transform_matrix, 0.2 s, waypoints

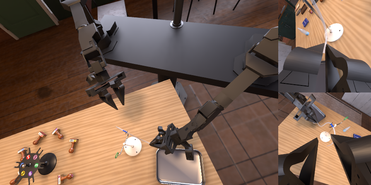R 510 -72 1053, 54 49 -68, 84 -32 43, 30. L 596 74 889, 52 -66 -54, -70 3 -71, 3. Camera 615 123 1495, -35 -28 -90, -33 93 -16
right matrix: 0.005 0.842 0.539 0.510 0.809 -0.320 0.493 -0.072 0.588 0.433 -0.683 1.053; gripper: 0.030
left matrix: -0.488 -0.700 0.521 0.596 -0.749 0.031 -0.661 0.074 0.447 -0.713 -0.540 0.889; gripper: 0.003

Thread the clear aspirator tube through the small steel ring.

right matrix: 0.006 0.842 0.539 0.510 0.809 -0.321 0.493 -0.072 0.588 0.432 -0.683 1.053
left gripper: 0.035
